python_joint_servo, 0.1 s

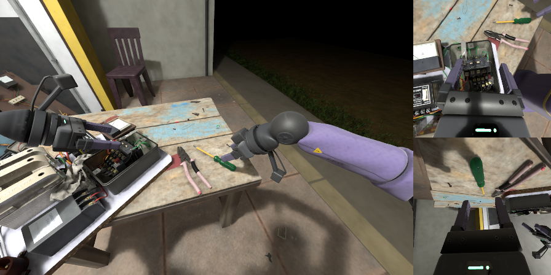R joints 95 55 -73 111 -102 59 7, 488 -97 628, 40 46 -80, -75 66 0, 47. L joints 66 58 -17 99 95 -79 151, 494 213 706, 45 -62 -64, -81 -59 0, 68. Torso joints 16. Camera 224 -6 935, 73 -6 -68, -8 -100 0
right.servo_j([1.659, 0.957, -1.279, 1.946, -1.786, 1.027, 0.121])
right.gripper.move(0.047)
left.servo_j([1.143, 1.020, -0.293, 1.724, 1.662, -1.378, 2.628])
left.gripper.move(0.068)
torso.move(0.016)

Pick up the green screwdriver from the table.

right.servo_j([1.618, 0.919, -1.315, 1.896, -1.834, 1.023, 0.110])
left.servo_j([1.143, 1.020, -0.292, 1.724, 1.661, -1.379, 2.628])
